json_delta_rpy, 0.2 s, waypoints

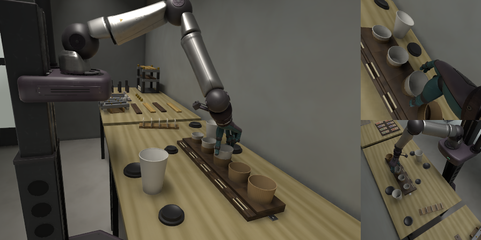R 557 -202 94, 1 -3 -100, 89 45 0, 90, tips 15 -6 125, 24 99 125, 7 99 125, -10 41 62, -22 40 56. Base. Camera 68 -852 448, 39 87 -30, 92 -39 7

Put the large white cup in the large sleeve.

{"arm": {"position": {"x": 0.2, "y": 0.4, "z": 7.3}, "thumb": {"thumb_x": 0.0, "thumb_y": -0.1, "thumb_z": -0.1}, "index": {"index_x": -0.1, "index_y": 0.4, "index_z": -0.1}, "ring": {"ring_x": 0.0, "ring_y": 0.0, "ring_z": 1.6}, "little": {"little_x": 0.1, "little_y": 0.6, "little_z": 1.3}}, "base": {"forward": -0.1, "left": -0.1, "turn_left": 0.0}}
